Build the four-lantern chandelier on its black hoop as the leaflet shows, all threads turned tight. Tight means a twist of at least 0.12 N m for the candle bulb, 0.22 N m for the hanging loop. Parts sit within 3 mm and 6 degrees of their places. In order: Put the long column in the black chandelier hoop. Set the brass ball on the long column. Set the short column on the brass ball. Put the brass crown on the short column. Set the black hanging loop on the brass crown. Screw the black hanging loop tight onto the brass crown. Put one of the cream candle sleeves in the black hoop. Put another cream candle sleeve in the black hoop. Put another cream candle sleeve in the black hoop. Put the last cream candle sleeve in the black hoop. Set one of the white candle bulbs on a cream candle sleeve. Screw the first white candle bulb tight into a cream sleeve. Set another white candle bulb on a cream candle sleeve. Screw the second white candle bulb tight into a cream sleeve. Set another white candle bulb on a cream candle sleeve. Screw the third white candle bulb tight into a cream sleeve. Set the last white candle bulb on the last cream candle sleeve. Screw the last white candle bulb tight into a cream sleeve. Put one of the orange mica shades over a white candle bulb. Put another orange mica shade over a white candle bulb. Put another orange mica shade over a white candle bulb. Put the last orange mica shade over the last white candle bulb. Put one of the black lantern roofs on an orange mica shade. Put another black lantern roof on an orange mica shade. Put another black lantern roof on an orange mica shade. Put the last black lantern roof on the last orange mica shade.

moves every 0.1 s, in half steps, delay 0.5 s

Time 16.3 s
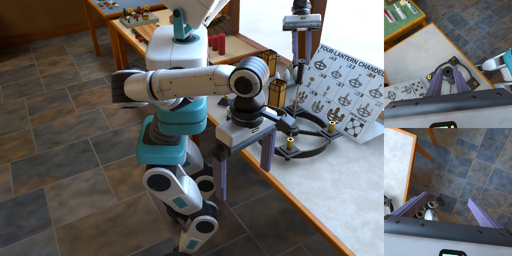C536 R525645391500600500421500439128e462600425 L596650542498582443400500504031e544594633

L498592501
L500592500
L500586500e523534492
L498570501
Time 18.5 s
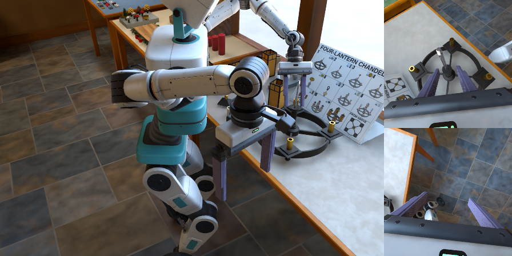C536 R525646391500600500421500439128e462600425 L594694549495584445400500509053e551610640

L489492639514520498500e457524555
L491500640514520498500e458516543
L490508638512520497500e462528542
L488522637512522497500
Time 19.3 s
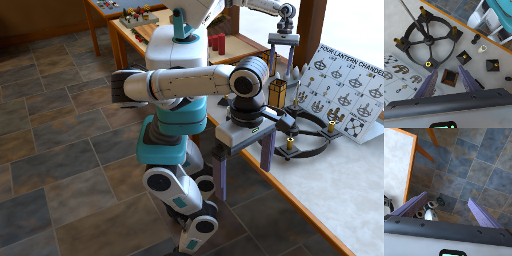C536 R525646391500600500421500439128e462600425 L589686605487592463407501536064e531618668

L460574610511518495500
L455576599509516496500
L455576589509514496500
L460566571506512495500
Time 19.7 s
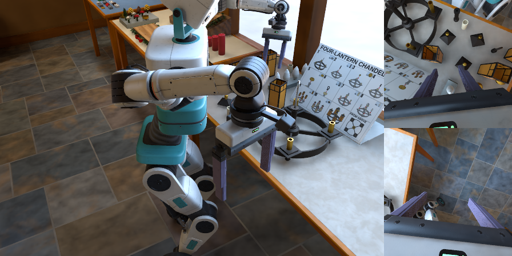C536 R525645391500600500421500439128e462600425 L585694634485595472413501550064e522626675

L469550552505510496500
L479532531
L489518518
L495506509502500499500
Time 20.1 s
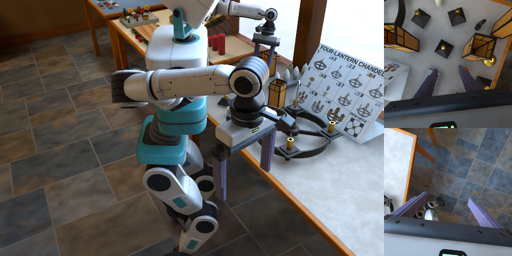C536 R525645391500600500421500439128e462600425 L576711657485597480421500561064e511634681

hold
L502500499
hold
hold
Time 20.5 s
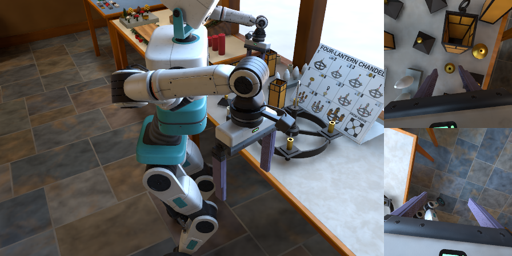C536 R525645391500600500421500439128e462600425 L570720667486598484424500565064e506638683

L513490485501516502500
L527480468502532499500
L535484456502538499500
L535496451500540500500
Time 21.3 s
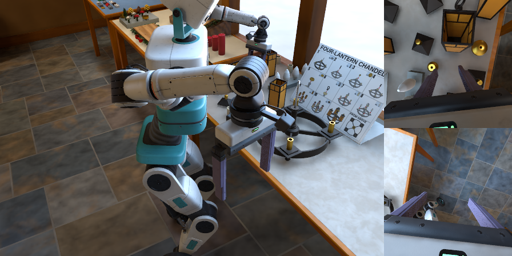C536 R525645391500600500421500439128e462600425 L573718663485598487435500576064e513635681

hold
hold
hold
hold
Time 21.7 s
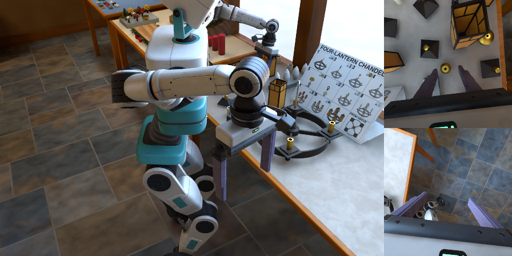C536 R525645391500600500421500439128e462600425 L579721653481598491455500589064e522634677

L503500501
hold
hold
hold
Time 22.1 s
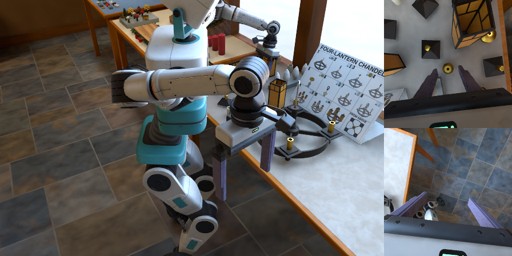C536 R525645391500600500421500439128e462600425 L579721653481598491456500590064e522634677

L497520499
L497542497
L495548498
L495540498500500500460
L497524499500500500460
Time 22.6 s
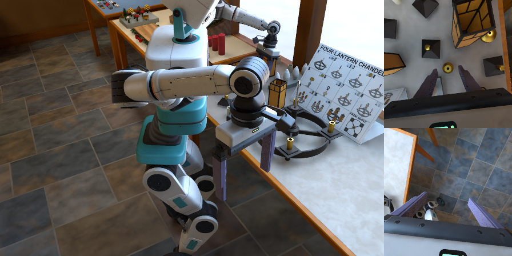C536 R525645391500600500421500439128e462600425 L579721653481598491456500590064e522634677

L500510500500500500460
hold
L500500500500500500460
L500498500500500500461
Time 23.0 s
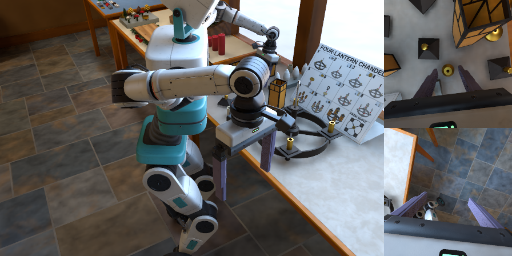C536 R525645391500600500421500439128e462600425 L578730653481598491456500590064e523636676

hold
hold
L499480498500496500500
L501456493500492500500
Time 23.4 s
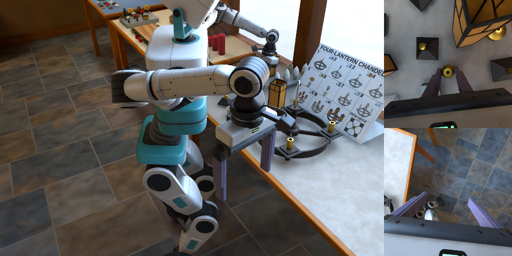C536 R525645391500600500421500439128e462600425 L578731653481598491456499590039e524637676

L503428477500484500500
L503408459500476500500
L503398439500472500500
L504398428498470501500
L508404417498470501500
L510410412499470503500e526460479
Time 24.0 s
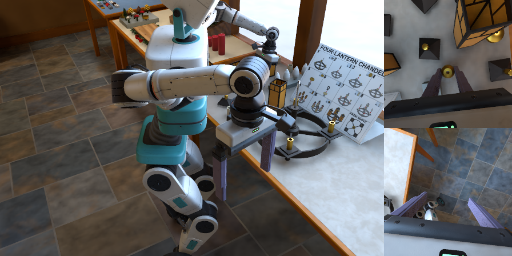C536 R525645391500600500421500439128e462600425 L579725652482598490452500587039e522635677

L512414406499470503500e535454471
L514420401498470501500
L518430395499470498500
L521438392499470498500
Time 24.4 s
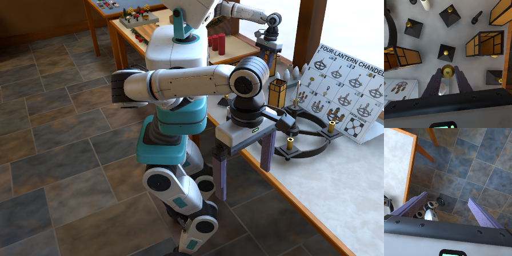C536 R525645391500600500421500439128e462600425 L580703638485598487434500575039e522629676

L524444388498468501500e547454444
L527448386498468501500e547452435
L528454384497468499500e545454429
L528458384499468498500
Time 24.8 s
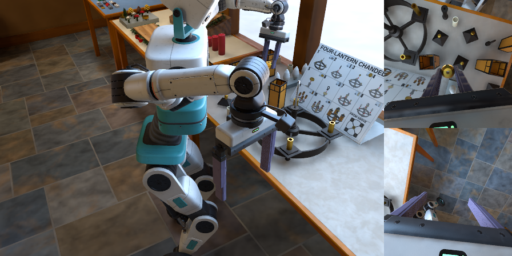C536 R525645391500600500421500439128e462600425 L582685617488598484419499558039e530620669

L528458384499468498500
L528458384497470499500
L524464397497474499500
L519470417499478498500
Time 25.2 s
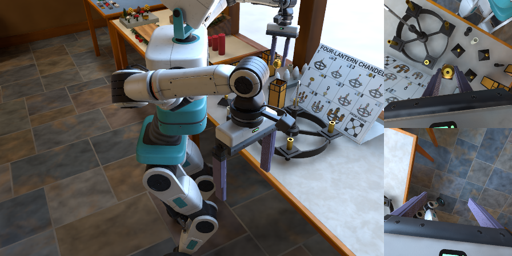C536 R525645391500600500421500439128e462600425 L588673592492598481407499537039e541609654

L514476443499484498500
L507486468499490498500
L503494488
L501498497e498492495
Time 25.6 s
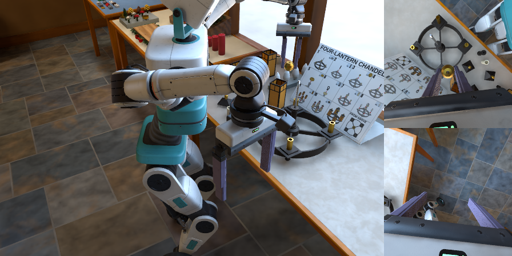C536 R525645391500600500421500439128e461600425 L594664567496598480401499515039e549603636

hold
L500500500
hold
hold
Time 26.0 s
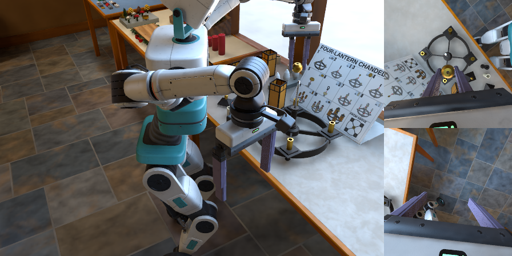C536 R525645391500600500421500439128e462600425 L596660556499598480400500504039e550601628

L500500485
L498500466
L497500451
L499502444
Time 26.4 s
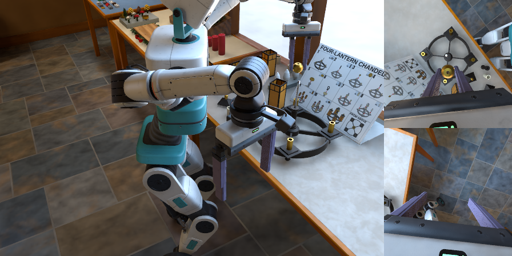C536 R525645391500600500421500439128e462600425 L596660556499598479400500504039e550600628

L499508459
L499512478
L499512494
L499510498498500501500
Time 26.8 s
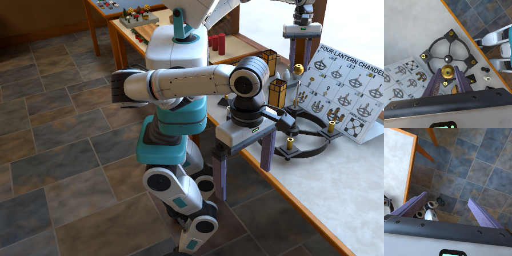C536 R525645391500600500421500439128e462600425 L596660549499598480400500504039e551600623

L500510500
L500510500
hold
L500502500
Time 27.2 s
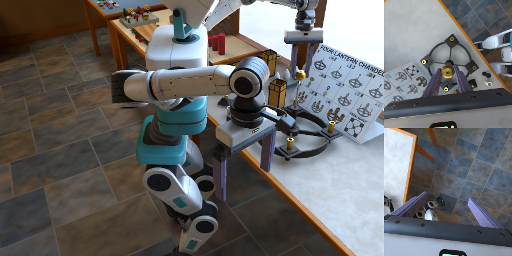C536 R525645391500600500421500439128e462600425 L596662543499598480400500504039e553600618

hold
hold
hold
hold
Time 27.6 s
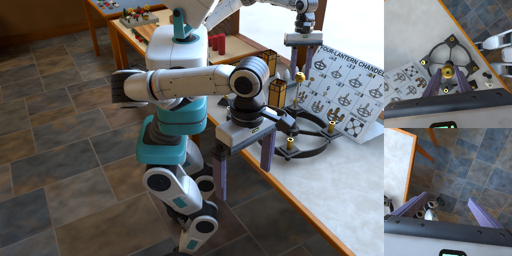C536 R525645391500600500421500439128e462600425 L596664543499598479400500504039e553601619

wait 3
L497520499
L497544499
L500568500
L501602502e517532503
L500604500e516532501
L497582499
L498564501
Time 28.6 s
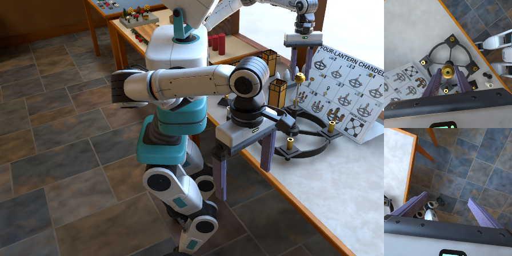C536 R525645391500600500421500439128e462600425 L596666543499598479400500504039e554602620

L500546500500500500522
L500526500
L500510500
hold
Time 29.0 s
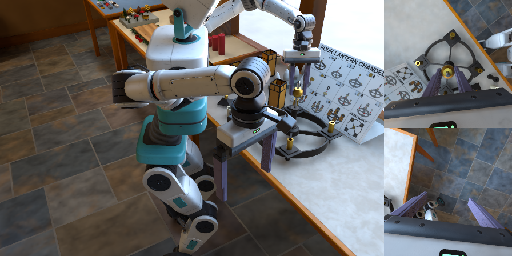C536 R525646391500600500421500439128e462600424 L596685543499598479400499504039e557609620

hold
hold
hold
hold
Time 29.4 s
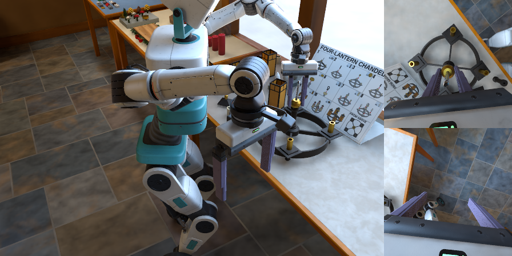C536 R525645391500600500421500439128e461600424 L596693543499598479400500504039e558612620

L499484503
L499468507500504500500
L496460520496518500500
L492462535494530501493
L478472549492538501500
L460486558493540503500
